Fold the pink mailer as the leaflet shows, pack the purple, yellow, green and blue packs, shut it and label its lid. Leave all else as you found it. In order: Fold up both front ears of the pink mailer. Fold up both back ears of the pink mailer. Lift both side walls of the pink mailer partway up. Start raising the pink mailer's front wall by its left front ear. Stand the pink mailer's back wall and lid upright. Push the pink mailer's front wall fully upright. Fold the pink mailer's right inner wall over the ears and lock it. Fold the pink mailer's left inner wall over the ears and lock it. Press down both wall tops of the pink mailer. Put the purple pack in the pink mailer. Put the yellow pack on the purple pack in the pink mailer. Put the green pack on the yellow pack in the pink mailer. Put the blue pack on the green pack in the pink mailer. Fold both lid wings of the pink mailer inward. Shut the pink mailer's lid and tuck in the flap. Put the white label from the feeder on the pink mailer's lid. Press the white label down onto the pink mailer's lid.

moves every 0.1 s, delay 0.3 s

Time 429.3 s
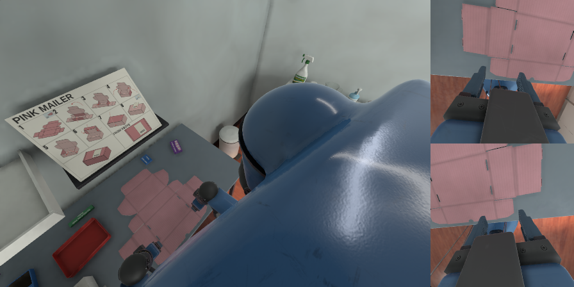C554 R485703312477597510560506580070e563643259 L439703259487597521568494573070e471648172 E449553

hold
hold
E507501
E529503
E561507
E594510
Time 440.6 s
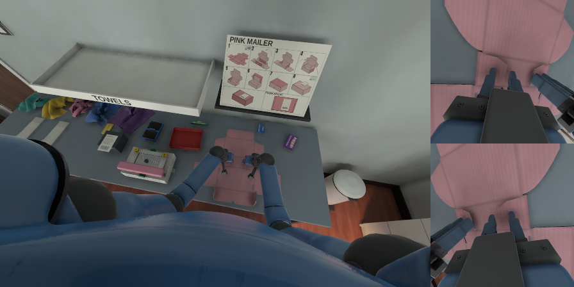C560 R551723348479591535595528484030e561650250 L526722353532591526594471484035e465649273 E510560

R509488463497498494500 L478487469499502507500
R512496455496498495500 L473496462498502506500
R517501455495498496500 L468502463497502505500
R529507462493498497500 L460507474495502505500
R542511471491498497500 L452511487492502506500
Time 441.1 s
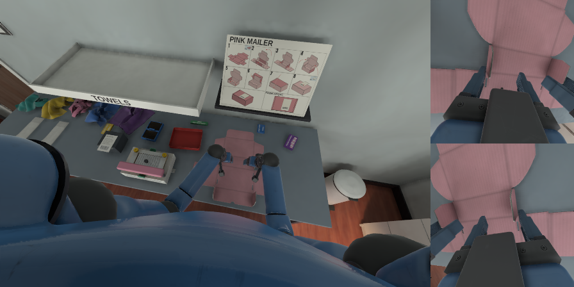C561 R557713339488594531597518485070e561651240 L518713345522594526597482483069e460650264 E510560

R548515479491497497500 L449515496492502506500
R548518484491498498500 L449518501492502505500
R546518487491498498500 L452519503493502505500
R540517489492498497500 L459517504494502505500
R525511494495499498500 L475511503496501504500
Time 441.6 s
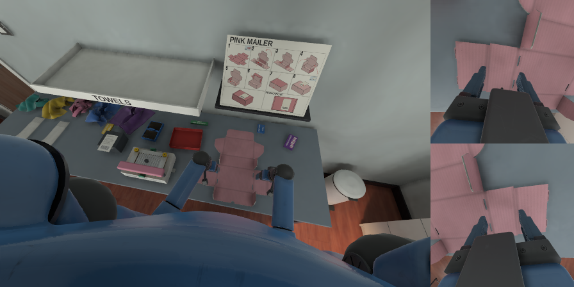C560 R575717320492598519599510487070e559650233 L495717334514598515598490480069e453651253 E510560

R510505498497500499500 L491505501497500502500
R502502500 L498502500
hold
hold
hold
